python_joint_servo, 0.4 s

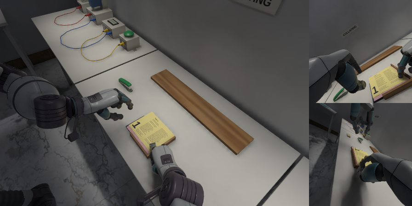R joints 54 67 -69 111 85 -26 -33, 548 -219 788, 9 16 -98, 48 86 18, 0, tips 44 96 117, 40 137 149, 8 50 80. L joints 42 32 -67 132 -28 -85 69, 541 -5 913, 50 -2 -86, -86 2 -50, 17, tips 21 -32 153, 23 -84 155, 9 -54 93. Torso joints 513. Base. Camera 366 -424 1453, 41 53 -75, 79 -61 0
right.servo_j([0.938, 1.161, -1.196, 1.942, 1.476, -0.458, -0.568])
right.gripper.move(0.000)
right.move_thumb(0.044, 0.096, 0.117)
right.move_index(0.040, 0.137, 0.149)
right.move_middle(0.008, 0.050, 0.080)
left.servo_j([0.727, 0.564, -1.165, 2.308, -0.497, -1.491, 1.199])
left.gripper.move(0.017)
left.move_thumb(0.021, -0.032, 0.153)
left.move_index(0.023, -0.084, 0.155)
left.move_middle(0.009, -0.054, 0.093)
torso.move(0.513)
base.move(0.000, 0.000, 0.000)

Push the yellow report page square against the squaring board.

right.servo_j([0.927, 1.178, -1.197, 1.957, 1.474, -0.449, -0.568])
right.move_index(0.040, 0.135, 0.150)
right.move_middle(0.008, 0.049, 0.081)
left.move_index(0.022, -0.084, 0.155)
